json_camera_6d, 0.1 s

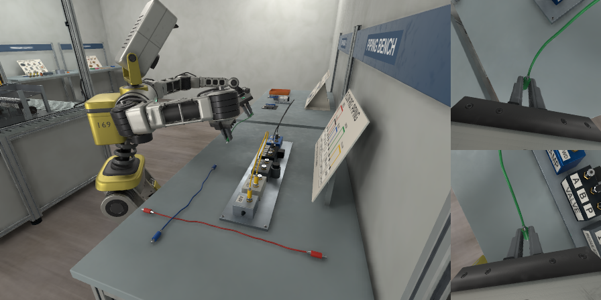R 13 -59 1078, 30 72 63, 83 12 -54, 12. L 150 -214 1411, 49 85 18, -83 52 -21, 12. Base. Camera 497, -2 -91 -42
{"right": {"position": [0.013, -0.059, 1.078], "rotation": [0.468, -0.682, 0.562, 0.831, 0.124, -0.542], "gripper": 0.012}, "left": {"position": [0.150, -0.214, 1.411], "rotation": [0.274, 0.050, -0.960, -0.830, 0.517, -0.210], "gripper": 0.012}, "base": [0.000, 0.000, 0.000]}

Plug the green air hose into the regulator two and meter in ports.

{"right": {"position": [0.016, -0.061, 1.067], "rotation": [0.460, -0.752, 0.472, 0.811, 0.138, -0.569], "gripper": 0.000}, "left": {"position": [0.150, -0.213, 1.393], "rotation": [0.322, -0.082, -0.943, -0.767, 0.562, -0.311], "gripper": 0.000}, "base": [0.000, 0.000, 0.000]}
